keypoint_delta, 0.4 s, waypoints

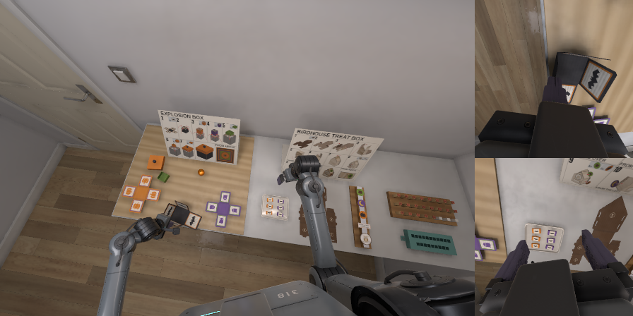R 247 788 198, 0 100 0, 98 0 20, 94. L -330 895 3, 4 99 10, 36 -10 93, 0. Base. Camera 990, 0 93 36, 100 0 0

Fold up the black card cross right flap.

R500500500 L474500518518500487501500500 B500500500
